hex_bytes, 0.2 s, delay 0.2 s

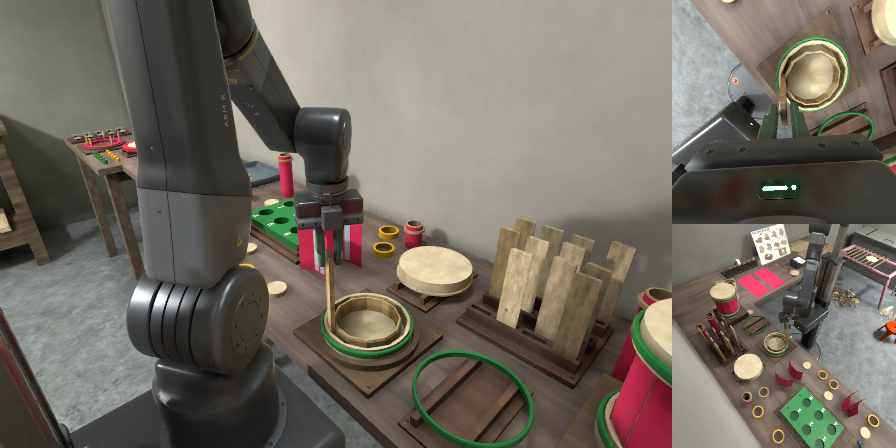R -19 362 598, 0 100 0, 98 0 19, 17. Base. Camera 1401, -1 44 90, 100 2 0

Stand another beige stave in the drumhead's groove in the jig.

7E286673B8008047E4D7A800800800
